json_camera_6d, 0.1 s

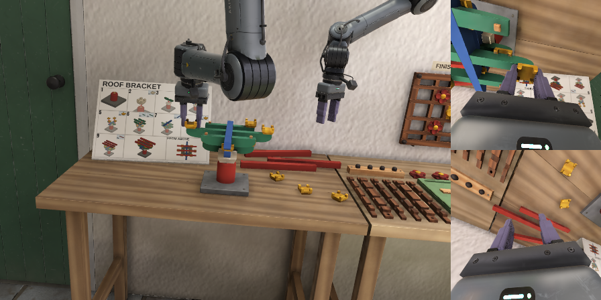R 345 -107 1331, -8 95 32, -77 14 -62, 53. L -105 -87 1199, -6 86 51, -100 -8 1, 36. Base. Camera 508, 7 -95 -32
{"right": {"position": [0.345, -0.107, 1.331], "rotation": [0.630, 0.293, -0.720, -0.773, 0.145, -0.617], "gripper": 0.053}, "left": {"position": [-0.105, -0.087, 1.199], "rotation": [-0.052, 0.504, -0.862, -0.997, -0.080, 0.013], "gripper": 0.036}, "base": [0.000, 0.000, 0.000]}

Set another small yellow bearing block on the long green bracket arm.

{"right": {"position": [0.345, -0.107, 1.331], "rotation": [0.630, 0.293, -0.720, -0.773, 0.145, -0.617], "gripper": 0.053}, "left": {"position": [-0.105, -0.086, 1.200], "rotation": [-0.052, 0.504, -0.862, -0.997, -0.080, 0.013], "gripper": 0.049}, "base": [0.000, 0.000, 0.000]}
